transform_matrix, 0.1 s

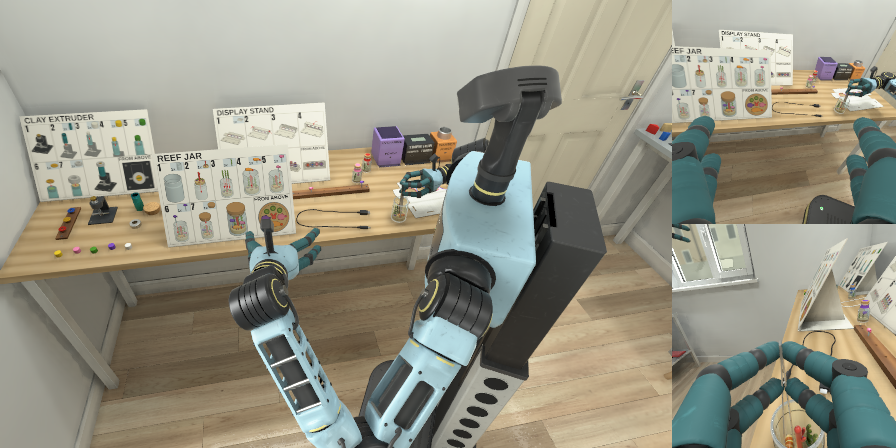R 250 -415 981, 77 62 -13, 61 -78 -11, 0, tips 18 -9 130, 19 5 130, -19 8 131, -19 -8 130. L 411 176 1218, 26 -89 -38, -94 -32 10, 112, tips 19 66 131, 19 -66 131, -19 -66 131, -19 66 131. Base. Camera 149 661 1771, 22 -70 -68, -95 -32 3
right matrix: 0.169 0.614 0.771 0.250 -0.009 -0.781 0.624 -0.415 0.986 -0.113 -0.126 0.981; gripper: 0.000; thumb: 0.018 -0.009 0.130; index: 0.019 0.005 0.130; middle: -0.019 0.008 0.131; ring: -0.019 -0.008 0.130
left matrix: 0.207 -0.942 0.264 0.411 -0.334 -0.322 -0.886 0.176 0.920 0.096 -0.381 1.218; gripper: 0.112; thumb: 0.019 0.066 0.131; index: 0.019 -0.066 0.131; middle: -0.019 -0.066 0.131; ring: -0.019 0.066 0.131
base: 0.000 0.000 0.000

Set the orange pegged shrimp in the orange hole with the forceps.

right matrix: 0.167 0.613 0.772 0.250 -0.010 -0.782 0.623 -0.416 0.986 -0.112 -0.125 0.980; thumb: 0.018 -0.005 0.129; index: 0.019 -0.003 0.125; middle: -0.019 0.003 0.128; ring: -0.019 -0.001 0.127
left matrix: 0.208 -0.942 0.263 0.410 -0.334 -0.322 -0.886 0.176 0.919 0.097 -0.381 1.218
